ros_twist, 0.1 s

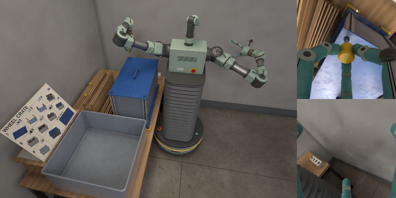R 325 -413 1043, 70 70 -13, 28 -43 -86, 142, tips 0 -82 146, 71 41 146, -71 41 146. L 112 512 1058, -6 4 -100, 86 -50 -7, 21, tips 0 18 145, 16 -9 144, -16 -9 145. Base. Camera -1373 16 1892, 72 16 -68, 20 -98 -3

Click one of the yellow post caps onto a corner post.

right_twist: {linear: {x: 0.008, y: 0.000, z: -0.003}, angular: {x: 0.00, y: 0.00, z: 0.00}}
right_gripper: {position: 0.142}
right_thumb: {thumb_x: 0.000, thumb_y: 0.000, thumb_z: 0.000}
right_index: {index_x: 0.000, index_y: 0.000, index_z: 0.000}
right_middle: {middle_x: 0.000, middle_y: 0.000, middle_z: 0.000}
left_twist: {linear: {x: 0.008, y: 0.000, z: -0.001}, angular: {x: 0.00, y: 0.00, z: 0.00}}
left_gripper: {position: 0.005}
left_thumb: {thumb_x: 0.000, thumb_y: 0.000, thumb_z: 0.000}
left_index: {index_x: 0.000, index_y: 0.000, index_z: 0.000}
left_middle: {middle_x: 0.000, middle_y: 0.000, middle_z: 0.000}
cmd_vel: {linear: {x: -0.063, y: -0.015}, angular: {z: 0.00}}
